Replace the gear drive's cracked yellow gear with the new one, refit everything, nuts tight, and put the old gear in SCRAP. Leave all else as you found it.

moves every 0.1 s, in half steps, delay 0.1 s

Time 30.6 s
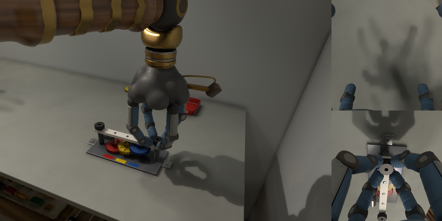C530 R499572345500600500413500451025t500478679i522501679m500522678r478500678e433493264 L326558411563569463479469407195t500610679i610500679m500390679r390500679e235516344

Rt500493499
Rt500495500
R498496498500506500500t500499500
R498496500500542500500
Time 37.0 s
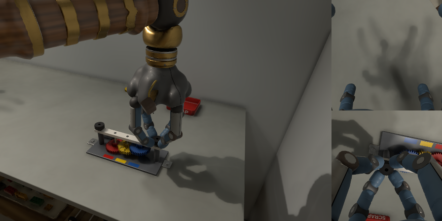C530 R499572345500600500432500574018t500480678i519500679m500518678r481500678e422502275 L326558411563569463479469407195t500610679i610500679m500390679r390500679e235516344

R498492498502402500500e531476473
R498494498500438500500
R498496498500478500500
hold
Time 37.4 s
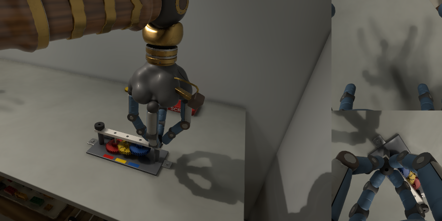C530 R499571345500600500401500516018t500480678i520499679m501518678r482500678e427498269 L326558411563569463479469407195t500610679i610500679m500390679r390500679e235516344

Rm501474483r526500484
R498496500500504500500
R498486500500522500500
R500474500500544500500
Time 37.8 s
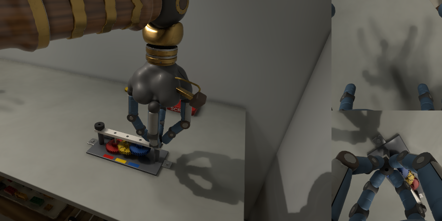C530 R499571345500600500401500515018t500480678i520499679m501518678r482500678e427498269 L326558411563569463479469407195t500610679i610500679m500390679r390500679e235516344

R524474504500562500500
R551480511500576500500
R577490515500582500500i470499480m500474483r526499484
R592504518500580498500
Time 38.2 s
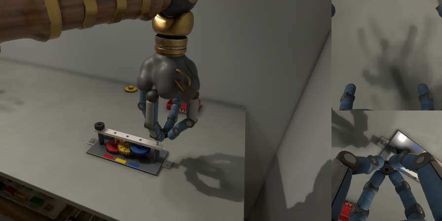C530 R505567346499600500418499557018t500480678i520499679m501518678r482500678e429497275 L326558411563569463479469407195t500610679i610500679m500390679r390500679e235516344

R580534518500566498500
R559564512500548498500
R532570505500526498500
R512562500
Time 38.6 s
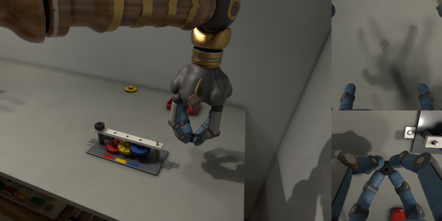C530 R523577350498600500458499591018t500480678i519500679m500518678r482500678e441487290 L326559411563569463480469407195t500610679i610500679m500390679r390500679e235516344

R502544498
R498528498
R496516497
R496512497
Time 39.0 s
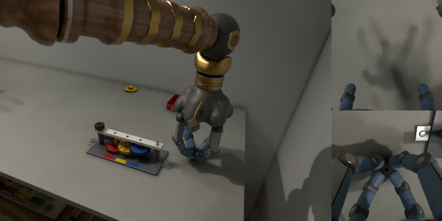C530 R524585351499600500459499591018t500480678i519500679m500518678r482500678e442486293 L326558411563569463479469407195t500610679i610500679m500390679r390500679e235516344

R496506497
hold
hold
R498498498t500511494i482499490m501485491r515499492
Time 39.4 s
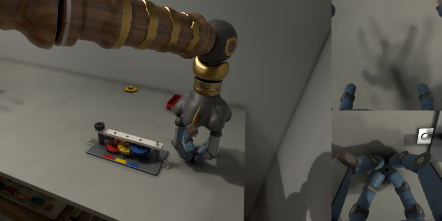C530 R524587350500600500459500591018t500480678i519500679m500518678r482500678e441487294 L326558411563569463479469407195t500610679i610500679m500390679r390500679e235516344

R498500500t500501499i498500499m500498499r502500499
Rt500499500i501500500m500501500r499500500
Rt500499500i501500500m500501500r499500500
Rt500498500i502500500m500502500r499500500
Rt500498500i503500500r498500500
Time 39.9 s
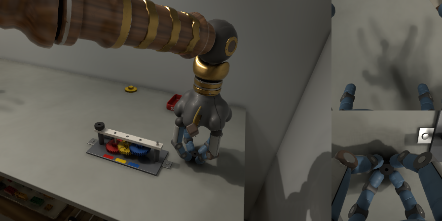C530 R524587351500600500459500591023t500478679i521500679m499520678r479499679e442486294 L326558411563569463479469407195t500610679i610500679m500390679r390500679e235516344

R496500497t500494500i508500500m500507500r493500500
R496496497500506500500t500496500i505500500m500503500r495500500
R496478497500540498500t500491500i509500500m500507500r490501500e499502492
R496456499500574498500t500495500i505500500r495501500e492510486
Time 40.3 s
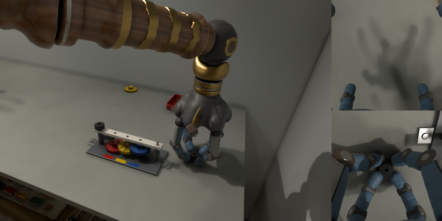C530 R524587350500600500460500592031t500474678i526500679m499525678r475499679e442486294 L326558411563569463479469407195t500610679i610500679m500390679r390500679e235516344

R492438499502588498500t500498500i502500500
R488432500502592500500
R478436500502592500500
R463442504502590500500
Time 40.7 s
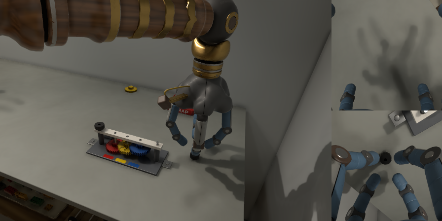C530 R523576350502600501522498597040t500470678i530500679m499529678r470500678e437491290 L326558411563569463479469407195t500610679i610500679m500390679r390500679e235516344

R450456506502590500500
R438474507502592502500e450534506
R430488508502592502500e444536507
R426496507502592502500e439538512
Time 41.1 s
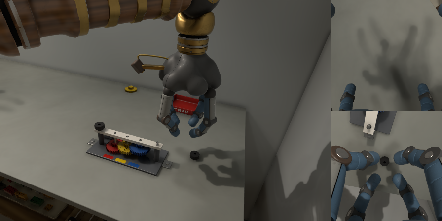C530 R513566352503600502580497560039t500470678i530500679m499529678r470500678e426499289 L326558411563569463479469407195t500610679i610500679m500390679r390500679e235516344

R423500509502594502500e437536513
R425500509502592502500
R428498508502592502500
R426498507501592504500
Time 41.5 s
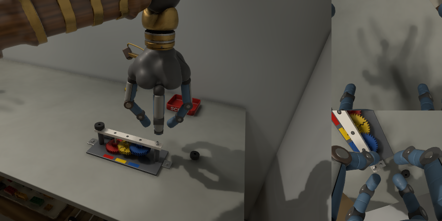C530 R498566354503600502600497493039t500470678i529500679m499529678r470500678e411508291 L326558411563569463479469407195t500610679i610500679m500390679r390500679e235516344

R428500508501590504500
R428500508501590504500
R430498508500588502500
R432498508500586502500
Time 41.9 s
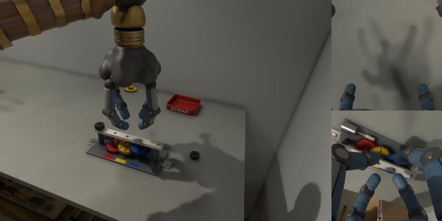C530 R482566356502600502571500430039t500470678i529500679m499529678r470500678e398513293 L326558411563569463479469407195t500610679i610500679m500390679r390500679e235516344

R434500509501586504500
R436500507499588504500
R442502504499588504500
R455506504500590502500
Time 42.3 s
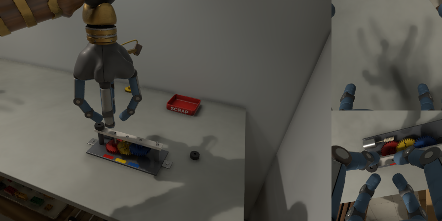C530 R466566358501600501503501400039t500470678i529500679m499529678r470500678e384516293 L326558411563569463479469407195t500610679i610500679m500390679r390500679e235516344

R469508503498578502500
R486504502500544502500
hold
hold
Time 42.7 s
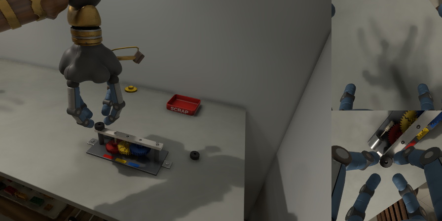C530 R460568359500600500459500409039t500470678i529500679m499529678r470500678e382517293 L326558411563569463479469407195t500610679i610500679m500390679r390500679e235516344

R498510500500500500500
R498522500t500502500i498500500m501499500r502500500
R498526500t500504500i495500500m501496500r504500500
R498524498
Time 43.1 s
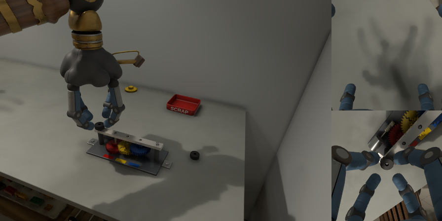C530 R460570359500600500458500409039t500471678i529500679m500529678r471500679e381517293 L326558411563569463479469407195t500610679i610500679m500390679r390500679e235516344

Rt500504500i495500500m500496500r504500500
R498502498t500504500i495500500m500496500r504500500
Rt500504500i495500500m500496500r504500500
Rt500504500i495500500m500496500r505500500
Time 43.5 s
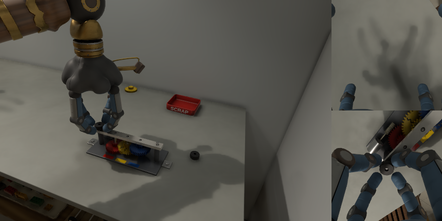C530 R460573359500600500459500409029t500476678i523500679m500525678r475500679e381517293 L326558411563569463479469407195t500610679i610500679m500390679r390500679e235516344

Rt500504500i498500500m500496500r505500500
R498500500500476500500t500499500i501500500m500496500r505500500
R498500500500436500500m500495500r500499500
R498500500500412500500t500506497i490499495m500492496r509500495
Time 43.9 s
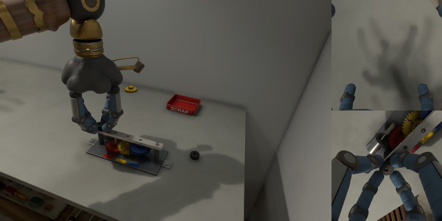C530 R461573359500600500465500406023t500478679i521501679m500521679r479500679e381517293 L326558411563569463479469407195t500610679i610500679m500390679r390500679e235516344

R498500500500404500500t500515493i479499489m500482489r519500488e509500495
R498500500500404500500t500521489i470499482m501473481r528501482
R498498498500406500500
R498498500500406500500
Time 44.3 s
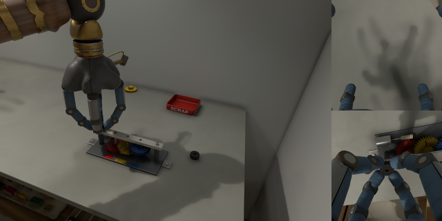C530 R461574359500600500534500406019t500481678i520502678m498519678r481499678e382517292 L326558411563569463479469407195t500610679i610500679m500390679r390500679e235516344

R498498500500406500500i472497483
R498498498502404500500m507474483
R498498498502404500500t500515491i475496485m506477486r524502485
R498498500500406500500t500518489i472496482m506474483r526502483
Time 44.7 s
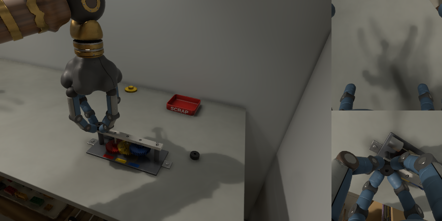C530 R461574359500600501592500461018t500481678i519502678m497519678r482499678e382517291 L326558411563569463479469407195t500610679i610500679m500390679r390500679e235516344

R498498500500406500500i472497482m505474483
R496498499500406500500
R496498499500406500500
R496498499500406500500
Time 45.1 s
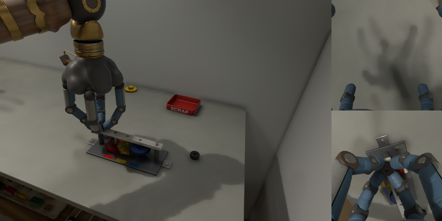C530 R461574359500600500595500531018t500481678i519502678m498519678r482500678e382517291 L326558411563569463479469407195t500610679i610500679m500390679r390500679e235516344

R496496499500406500500
R496496499500406498500e509498493
R496498499500404498500
R496498499500404500500
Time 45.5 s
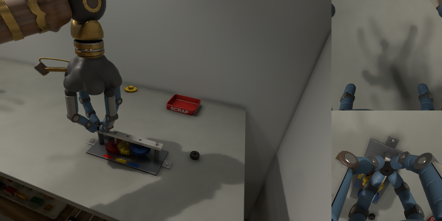C530 R461574359500600500551500586018t500481678i519502678m498519678r482500678e383517290 L326558411563569463479469407195t500610679i610500679m500390679r390500679e235516344

R496496499500406500500
R496496499500406500500m506474483r526502483
R496498499500404500500
R496496499500404500500
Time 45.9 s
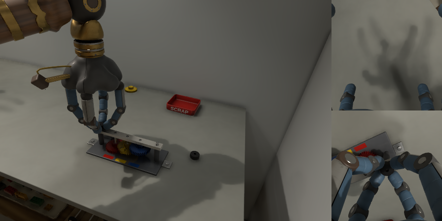C530 R461574359500600500489500599018t500481678i519502678m498519678r481500678e383517290 L326558411563569463479469407195t500610679i610500679m500390679r390500679e235516344

R496496499500406500500
R496498497500406498500
R496496497500406498500
R496496497500406500500
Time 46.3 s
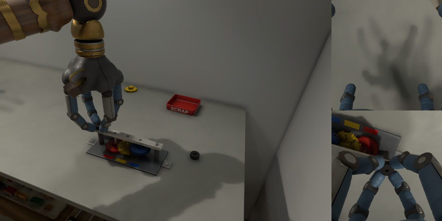C530 R461574359500600500425500566018t500481678i519501678m499519678r482500678e383517290 L326558411563569463479469407195t500610679i610500679m500390679r390500679e235516344

R496498497500406500500t500514492i478499487m504480488r520502488
R496496497500406500500t500505498i492500497m502493497r507501497
R496496497500408500500t500499500i501500500m500501500r499500500e509500493
R496498497500434500500t500499500r499500500
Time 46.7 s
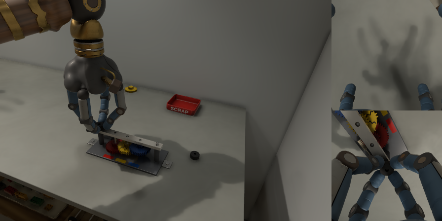C530 R461573359500600500400500500019t500480678i520501678m499519678r481500678e384517290 L326558411563569463479469407195t500610679i610500679m500390679r390500679e235516344

Rt500499499i501500499m500502499r498500499
R498498498502496500500t500498499i502500499m501502499r498501499
Rt500496499i505499499m501506500r495501499
R498498500500500500500t500494500i506499500m501506501r494501500
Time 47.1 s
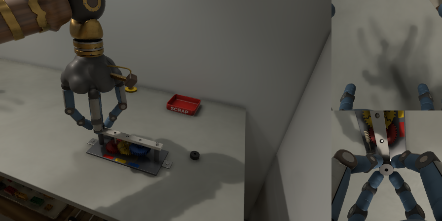C530 R460573359500600500404500471025t500477678i522502678m499521677r478500678e384517289 L326558411563569463479469407195t500610679i610500679m500390679r390500679e235516344

R498498500500510500500t500496501i505499501r495500501
R498498498500544500500m501503501
R498498498500578500500
R500498498500592500500
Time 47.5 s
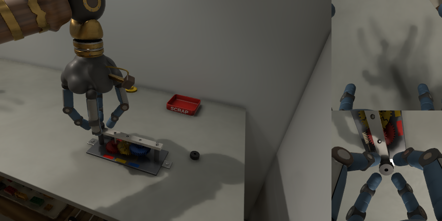C530 R460573359500600500401500486035t500472679i527501678m499527678r473500678e384517289 L326558411563569463479469407195t500610679i610500679m500390679r390500679e235516344

R500498500500594500500
R498498498500594500500
R498498498500594500500
R498498500500594500500
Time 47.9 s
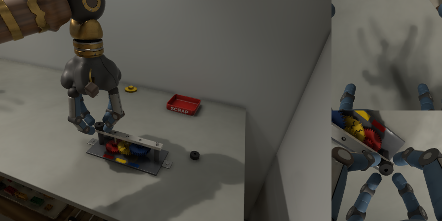C530 R460573359500600500416500554036t500472679i527501679m500527679r473500678e383517290 L326558411563569463479469407195t500610679i610500679m500390679r390500679e235516344

R498498500500594500500
R498498500500594502500
R500498498500594502500
R500498498500594500500
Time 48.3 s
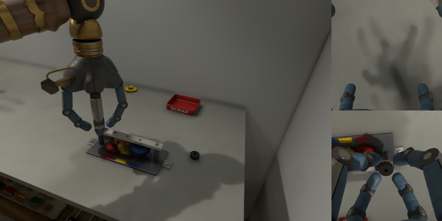C530 R460573359500600500473500596036t500472679i527501679m500527679r473500678e383517290 L326558411563569463479469407195t500610679i610500679m500390679r390500679e235516344

R498498498500594500500
R498498500500594500500
R498498500500594500500
R498498498500594500500
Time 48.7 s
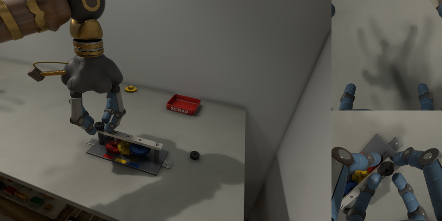C530 R461573359500600500544500590036t500472679i527501679m500527679r473500678e382517291 L326558411563569463479469407195t500610679i610500679m500390679r390500679e235516344

R498498498500594500500e507498497
R498500498500594500500
R500500498500594500500
R498498500500594502500
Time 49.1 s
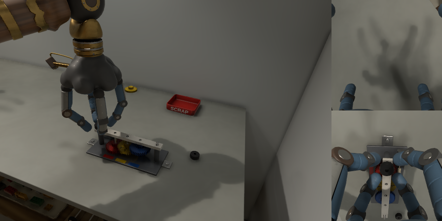C530 R461573359500600500593500538036t500472679i528501679m500527679r473500678e382517291 L326558411563569463479469407195t500610679i610500679m500390679r390500679e235516344

R498498498500594500500
R498498498500594500500
R498498500502594500500
R498498500500594500500
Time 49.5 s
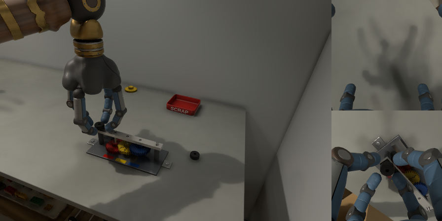C530 R460573359500600500594500467036t500472679i528501679m500527679r473500678e382517292 L326558411563569463479469407195t500610679i610500679m500390679r390500679e235516344

R498498498500594500500
R498498498500594500500
R498498498500594500500
R498498498500594500500
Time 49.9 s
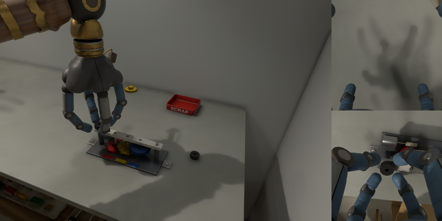C530 R460573359500600500548500412036t500472679i528500679m500527679r473500678e382517292 L326558411563569463479469407195t500610679i610500679m500390679r390500679e235516344

R498498500500594500500t500505500i496500500m500495500r504500500
R498498498500594500500
R498498500500582500500t500505500i495499500m500495500
R498500498500546500500t500505500i495499500m500495500r504500500
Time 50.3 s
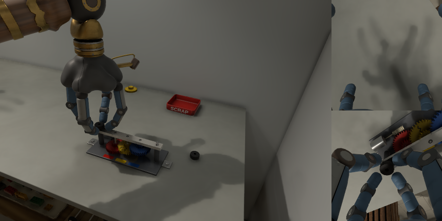C530 R460573359500600500478500403029t500476679i525501679m500525679r475500679e381517292 L326558411563569463479469407195t500610679i610500679m500390679r390500679e235516344

Rt500505500i495500500m500495500r504500500
R498498500t500500499i495500500m500495500r504500500
Rt500499500i500500499m500499500r504500501
R498500498500488500500t500499499i500500499r505500500
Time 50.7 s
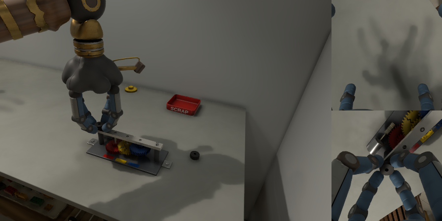C530 R460573359500600500458500409022t500479679i521500680m500521680r479500679e381517293 L326558411563569463479469407195t500610679i610500679m500390679r390500679e235516344

R498500500500452500500t500507497i491500495m500491495r507500496
R498498500500418498500t500514493i480500490m500480489r517500489
R498498498500406498500t500520489i471499483m500472482r524501483
R498496498500406500500t500520489i470499482m501470481r526501482e509498495
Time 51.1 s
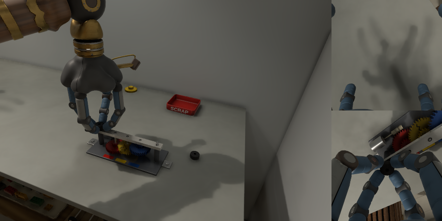C530 R460573359500600500491500400020t500480678i521501678m500519679r481499678e381517292 L326558411563569463479469407195t500610679i610500679m500390679r390500679e235516344

R498496500500406500500t500519489r525501483
R498496498500406500500i471498482
R498496500500406500500
R498496500500406500500m505471482r525502484
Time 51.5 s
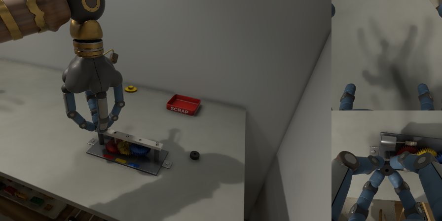C530 R461573359500600500567500425018t500481678i519502678m496519679r482499678e382517292 L326558411563569463479469407195t500610679i610500679m500390679r390500679e235516344

R498496500502406500500t500517491i474497485m505474484r523503486
R498496500502406500500t500519489i472497482m505471482r526503484
R496496499500404500500m504471481
R496496499500404500500r525502484
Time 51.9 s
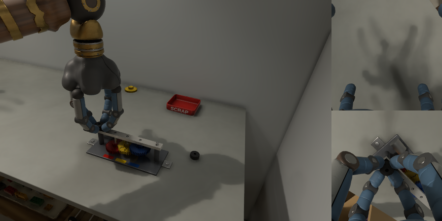C530 R461573359500600500598500479018t500481678i520501678m499519679r481500678e382517291 L326558411563569463479469407195t500610679i610500679m500390679r390500679e235516344

R498496500500406500500i471497481
R496496499500406500500
R496496499500406500500
R496496499500406500500e511500496
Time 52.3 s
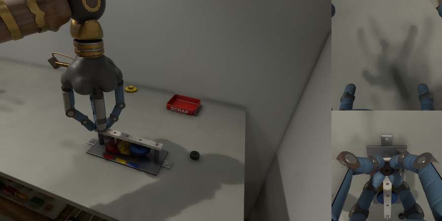C530 R461573359500600500587500550018t500481678i519501678m499519679r481500678e382517291 L326558411563569463479469407195t500610679i610500679m500390679r390500679e235516344

R496496499500406500500
R496496499500406500500
R496496499500406500500
R496496499500406500500m505470481r525502484
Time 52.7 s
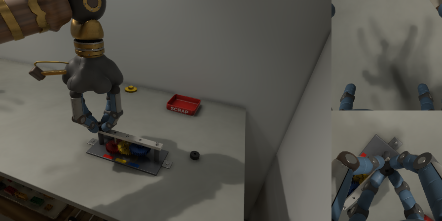C530 R461573359500600500532500595018t500481678i519501678m499519679r481500678e383517291 L326558411563569463479469407195t500610679i610500679m500390679r390500679e235516344

R496496499500404498500
R496496499500404498500
R496496497500406500500
R496496497500406500500
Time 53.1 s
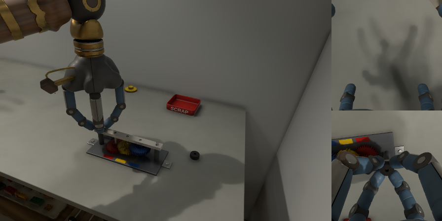C530 R461573359500600500460500592018t500481678i519500678m499519679r481500678e383517290 L326558411563569463479469407195t500610679i610500679m500390679r390500679e235516344

R496496497500406500500
R496496497500406500500e509498493
R496496497500406500500t499518489i472498482m504472482r523502486
R496496497500406500500t500509495i486499492m502486492r512501494
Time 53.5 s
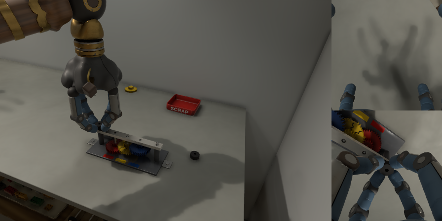C530 R461573359500600500409500542018t500481678i519500678m499518679r481500678e384517290 L326558411563569463479469407195t500610679i610500679m500390679r390500679e235516344

R496496497500406500500t500500499i500501500m499500500r500500501
R498496498502420498500t500499500i501500500m500501500r499500500
R498496498502458500500t500499500i501500500m500502500r499501500
R498498498500490500500t500499500i501499500m501502500r498501499
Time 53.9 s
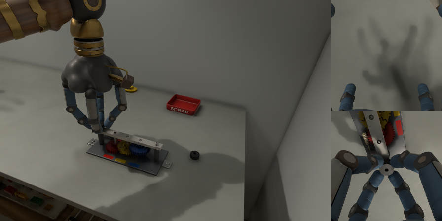C530 R461573359500600500403500476022t500479679i521501679m498520679r480499679e384517289 L326558411563569463479469407195t500610679i610500679m500390679r390500679e235516344

Rt500498499i503500499m501503499r497501499
Rt500494499i506499499m501507499r493500499
Rt500494500i505500500m501506500r494500500
R498498498500524500500t500496501
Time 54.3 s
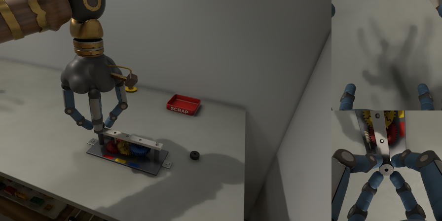C530 R460573359500600500404500471028t500476678i524500678m499523678r477500678e384517289 L326558411563569463479469407195t500610679i610500679m500390679r390500679e235516344

R498498498500564500500
R498498500500588500500
R498498500500594500500i501500500
R498498500500594500500
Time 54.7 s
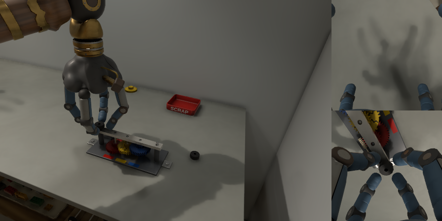C530 R460573359500600500401500512036t500472679i527500679m500527679r472500678e384517289 L326558411563569463479469407195t500610679i610500679m500390679r390500679e235516344

R498498498500594500500
R498498498500594500500
R500498498500594500500
R500498500500594502500
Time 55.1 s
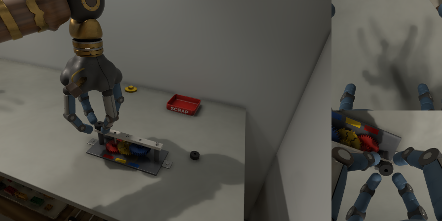C530 R460573359500600500434500575036t500472679i528500679m500527679r472500678e383517290 L326558411563569463479469407195t500610679i610500679m500390679r390500679e235516344

R498498500500594502500
R498498498500594500500
R498498498500594500500
R498498500500594500500e507500497
